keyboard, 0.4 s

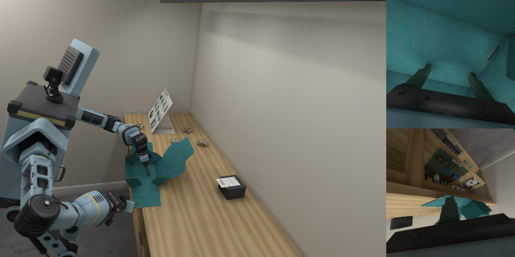R -213 875 973, 21 67 71, -96 1 28, 0. L -186 887 1314, 24 97 7, -27 0 96, 89. Base. Camera 1754, 4 41 91, 99 -10 0

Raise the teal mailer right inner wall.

R> d14 f49 w27
